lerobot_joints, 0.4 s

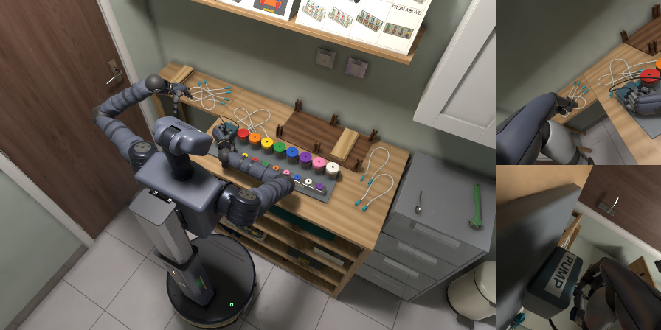R joints 54 10 -90 100 -27 -50 1, 537 160 950, 99 5 -16, -4 100 2, 0, tips 17 36 105, 18 58 108, 7 45 63, -10 43 56, -22 42 50. L joints 74 76 -39 131 81 -97 49, 418 308 1150, 0 0 -100, -100 0 0, 96, tips 15 12 123, 21 -106 124, 4 -106 125, -13 -107 122, -28 -104 102. Torso joints 696. Base. Camera -376 -529 2204, 49 31 -81, 50 -87 -3
{"right_j1.pos": 54.1, "right_j2.pos": 10.2, "right_j3.pos": -89.8, "right_j4.pos": 100.1, "right_j5.pos": -27.2, "right_j6.pos": -50.2, "right_j7.pos": 1.2, "right_grip.pos": 0, "right_thumb_x.pos": 16.7, "right_thumb_y.pos": 36.0, "right_thumb_z.pos": 105.2, "right_index_x.pos": 18.4, "right_index_y.pos": 57.7, "right_index_z.pos": 107.8, "right_middle_x.pos": 6.6, "right_middle_y.pos": 44.6, "right_middle_z.pos": 62.7, "right_ring_x.pos": -10.1, "right_ring_y.pos": 43.2, "right_ring_z.pos": 55.8, "right_little_x.pos": -22.0, "right_little_y.pos": 42.2, "right_little_z.pos": 50.5, "left_j1.pos": 74.2, "left_j2.pos": 76.1, "left_j3.pos": -38.6, "left_j4.pos": 130.9, "left_j5.pos": 81.3, "left_j6.pos": -96.8, "left_j7.pos": 49.0, "left_grip.pos": 100, "left_thumb_x.pos": 15.0, "left_thumb_y.pos": 12.0, "left_thumb_z.pos": 123.1, "left_index_x.pos": 21.1, "left_index_y.pos": -105.7, "left_index_z.pos": 124.2, "left_middle_x.pos": 4.0, "left_middle_y.pos": -106.2, "left_middle_z.pos": 125.3, "left_ring_x.pos": -12.5, "left_ring_y.pos": -106.9, "left_ring_z.pos": 121.5, "left_little_x.pos": -28.1, "left_little_y.pos": -104.4, "left_little_z.pos": 102.2, "t1.pos": 696.4, "forward.pos": 0.0, "left.pos": 0.0, "turn_left.pos": 0.0}

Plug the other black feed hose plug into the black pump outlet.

{"right_j1.pos": 53.8, "right_j2.pos": 10.2, "right_j3.pos": -89.9, "right_j4.pos": 99.8, "right_j5.pos": -27.7, "right_j6.pos": -50.3, "right_j7.pos": 1.2, "right_grip.pos": 0, "right_thumb_x.pos": 17.5, "right_thumb_y.pos": 42.2, "right_thumb_z.pos": 101.5, "right_index_x.pos": 19.8, "right_index_y.pos": 50.3, "right_index_z.pos": 103.8, "right_middle_x.pos": 6.7, "right_middle_y.pos": 44.6, "right_middle_z.pos": 62.7, "right_ring_x.pos": -10.2, "right_ring_y.pos": 43.5, "right_ring_z.pos": 55.7, "right_little_x.pos": -21.6, "right_little_y.pos": 42.2, "right_little_z.pos": 50.4, "left_j1.pos": 74.3, "left_j2.pos": 75.7, "left_j3.pos": -38.7, "left_j4.pos": 130.6, "left_j5.pos": 81.1, "left_j6.pos": -97.0, "left_j7.pos": 48.9, "left_grip.pos": 100, "left_thumb_x.pos": 15.1, "left_thumb_y.pos": 12.0, "left_thumb_z.pos": 123.1, "left_index_x.pos": 21.1, "left_index_y.pos": -105.7, "left_index_z.pos": 124.2, "left_middle_x.pos": 4.0, "left_middle_y.pos": -106.2, "left_middle_z.pos": 125.3, "left_ring_x.pos": -12.5, "left_ring_y.pos": -106.9, "left_ring_z.pos": 121.5, "left_little_x.pos": -28.1, "left_little_y.pos": -104.4, "left_little_z.pos": 102.2, "t1.pos": 695.6, "forward.pos": 0.0, "left.pos": 0.0, "turn_left.pos": 0.0}
